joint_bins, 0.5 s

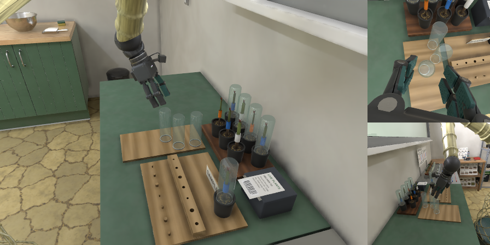R joints 127 20 34 110 -86 -61 -43, 741 -182 202, 21 -38 -90, -88 -48 -1, 57. Torso joints 720. Base. Camera 133 -760 644, 66 51 -55, 62 -79 1

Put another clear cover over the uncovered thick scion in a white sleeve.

115 124 125 125 117 134 139 130 129 128 128 128
